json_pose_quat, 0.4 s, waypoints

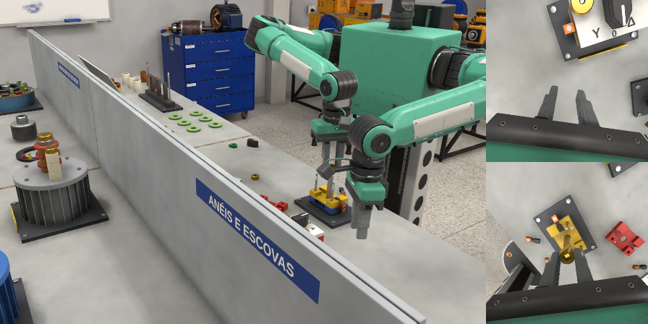R 550 144 140, 0 1 -100, 86 -50 0, 23. L 708 344 104, 1 0 -100, -62 -79 -1, 31. Base. Camera 1447 793 622, -61 -68 -40, -74 67 1
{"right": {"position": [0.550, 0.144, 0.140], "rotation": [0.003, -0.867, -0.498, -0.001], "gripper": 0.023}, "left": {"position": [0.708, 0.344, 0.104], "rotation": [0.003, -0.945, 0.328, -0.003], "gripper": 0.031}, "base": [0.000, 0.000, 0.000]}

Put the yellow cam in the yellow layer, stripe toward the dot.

{"right": {"position": [0.550, 0.144, 0.110], "gripper": 0.000}}
